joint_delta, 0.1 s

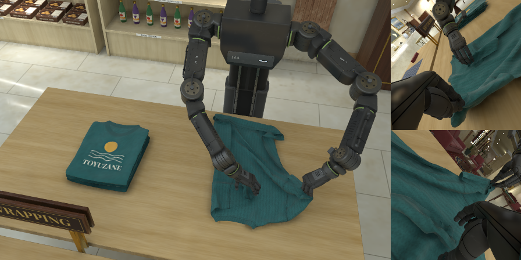R joints 62 4 -94 44 116 -43 -78, 545 65 847, 8 6 -100, -9 99 5, 62, tips 13 2 105, 17 76 105, 3 77 106, -11 77 103, -23 77 91. L joints 71 53 -94 69 124 -49 -72, 559 288 932, 0 0 -100, -36 93 0, 0, tips 11 -39 104, 18 -40 105, 3 -42 107, -11 -38 102, -24 -40 92. Torso joints 833. Base. Camera 1432 15 2055, -69 -13 -71, -20 98 1

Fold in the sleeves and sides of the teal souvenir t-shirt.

R472462523418509486437499t500500500i500499500m500500500r500499500l500501500 L500500500499500500499500t507468480i496520488m502513492r500500500l500500500 B500500500
